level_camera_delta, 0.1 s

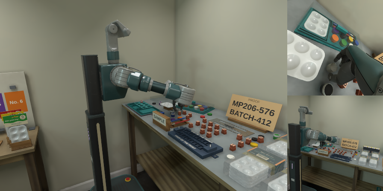R 250 460 1309, -1 100 -1, 90 1 43, 25, tips 14 19 125, 15 74 125, 6 44 74, -10 41 66, -21 39 59. Base. Camera 488, -1 25 97, 100 4 0

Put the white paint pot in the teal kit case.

R500500500500500500494t501506500i500495500m500500500r500500500l500500500 B500500500
